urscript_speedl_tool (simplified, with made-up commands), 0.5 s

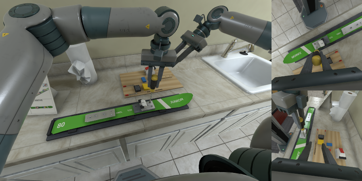R 193 296 503, -65 75 -15, -23 0 97, 44. L 85 336 364, 0 100 1, -100 0 9, 29. Base. Head -14 46. Camera 524, 0 72 69, 100 0 0

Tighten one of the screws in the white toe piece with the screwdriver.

right: speedl(in_tool([0.000, 0.000, 0.000, 0.00, 0.00, 0.00]), a=5)
right: rq_move(167)
left: speedl(in_tool([-0.001, 0.001, -0.006, -0.02, -0.01, 0.00]), a=5)
left: rq_move(255)
set_base([0.000, 0.000, 0.000])
set_head([0.00, 0.00])
